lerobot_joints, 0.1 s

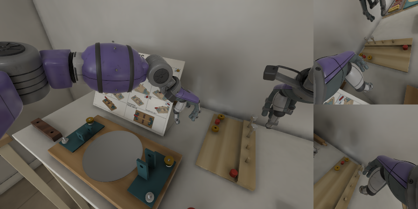R joints 133 54 -96 115 64 -83 78, 541 -206 182, 0 0 -100, 96 -27 0, 36, tips 15 22 124, 24 73 126, 6 72 126, -10 40 66. L joints 125 32 -103 90 93 -44 5, 576 19 100, 0 0 -100, -60 80 0, 44, tips 15 -17 124, 24 -77 125, 6 -77 125, -10 -40 66. Torso joints 410. Base. Camera 178 22 446, 78 20 -59, 25 -97 0
{"right_j1.pos": 132.7, "right_j2.pos": 54.0, "right_j3.pos": -95.9, "right_j4.pos": 114.9, "right_j5.pos": 64.4, "right_j6.pos": -83.4, "right_j7.pos": 77.9, "right_grip.pos": 37, "right_thumb_x.pos": 14.9, "right_thumb_y.pos": 21.7, "right_thumb_z.pos": 124.1, "right_index_x.pos": 23.9, "right_index_y.pos": 72.6, "right_index_z.pos": 125.6, "right_middle_x.pos": 6.4, "right_middle_y.pos": 72.4, "right_middle_z.pos": 125.6, "right_ring_x.pos": -9.9, "right_ring_y.pos": 40.3, "right_ring_z.pos": 65.5, "left_j1.pos": 124.5, "left_j2.pos": 32.2, "left_j3.pos": -102.8, "left_j4.pos": 90.4, "left_j5.pos": 92.5, "left_j6.pos": -44.0, "left_j7.pos": 5.4, "left_grip.pos": 46, "left_thumb_x.pos": 15.0, "left_thumb_y.pos": -17.5, "left_thumb_z.pos": 124.3, "left_index_x.pos": 24.0, "left_index_y.pos": -76.6, "left_index_z.pos": 125.1, "left_middle_x.pos": 6.5, "left_middle_y.pos": -76.5, "left_middle_z.pos": 125.0, "left_ring_x.pos": -10.4, "left_ring_y.pos": -40.4, "left_ring_z.pos": 65.8, "t1.pos": 409.9, "forward.pos": 0.0, "left.pos": 0.0, "turn_left.pos": 0.0}

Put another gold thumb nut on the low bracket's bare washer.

{"right_j1.pos": 132.6, "right_j2.pos": 53.9, "right_j3.pos": -96.1, "right_j4.pos": 115.0, "right_j5.pos": 64.1, "right_j6.pos": -83.4, "right_j7.pos": 78.2, "right_grip.pos": 37, "right_thumb_x.pos": 15.0, "right_thumb_y.pos": 21.5, "right_thumb_z.pos": 124.9, "right_index_x.pos": 23.9, "right_index_y.pos": 72.5, "right_index_z.pos": 125.6, "right_middle_x.pos": 6.6, "right_middle_y.pos": 72.7, "right_middle_z.pos": 125.7, "right_ring_x.pos": -9.9, "right_ring_y.pos": 40.3, "right_ring_z.pos": 65.6, "left_j1.pos": 121.5, "left_j2.pos": 20.8, "left_j3.pos": -102.3, "left_j4.pos": 77.3, "left_j5.pos": 92.2, "left_j6.pos": -43.3, "left_j7.pos": 6.3, "left_grip.pos": 46, "left_thumb_x.pos": 14.7, "left_thumb_y.pos": -17.1, "left_thumb_z.pos": 124.3, "left_index_x.pos": 24.0, "left_index_y.pos": -76.7, "left_index_z.pos": 125.0, "left_middle_x.pos": 6.7, "left_middle_y.pos": -76.8, "left_middle_z.pos": 125.0, "left_ring_x.pos": -10.4, "left_ring_y.pos": -40.4, "left_ring_z.pos": 65.9, "t1.pos": 410.7, "forward.pos": 0.1, "left.pos": -0.1, "turn_left.pos": 0.0}
